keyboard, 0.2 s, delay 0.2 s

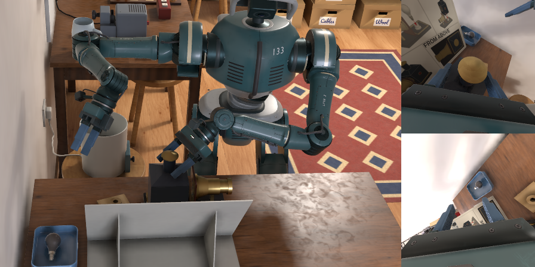R -249 1056 1441, -37 71 -59, 24 69 68, 64. L -6 1135 1492, -71 57 -42, -52 -2 85, 75. Base. Camera 1314, 4 56 83, 100 -8 0

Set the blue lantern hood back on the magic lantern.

L> d29 r21 w17
